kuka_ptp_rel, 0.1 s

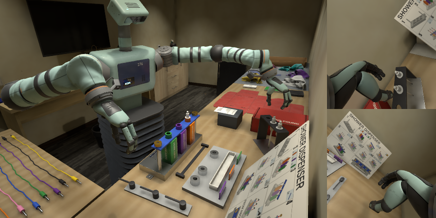R joints 62 76 -35 98 98 -88 57, 566 -332 282, 1 1 -100, 100 8 1, 42, tips 13 12 104, 20 67 105, 5 67 105. L joints 82 60 -67 69 91 -70 53, 676 315 219, -1 0 -100, -100 -6 1, 38, tips 13 -14 105, 20 -65 105, 6 -65 105. Torso joints 255. Base. Camera 943 -502 544, -72 57 -40, 64 76 -6

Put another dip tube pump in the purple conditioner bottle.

R: GRIP(42.4)
L: PTP_REL {A1 -0.49, A2 -0.19, A3 -0.07, A4 -0.08, A5 -0.52, A6 0.60, A7 -0.03}
L: GRIP(37.9)
